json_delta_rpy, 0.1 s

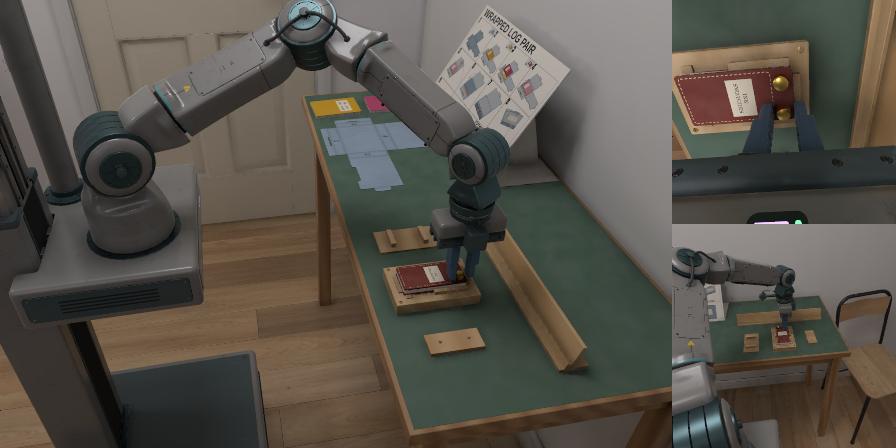R 608 -210 52, 1 0 -100, 100 -1 1, 21. Base. Camera 252 -886 715, 16 78 -61, 98 -20 0

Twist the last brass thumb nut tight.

{}
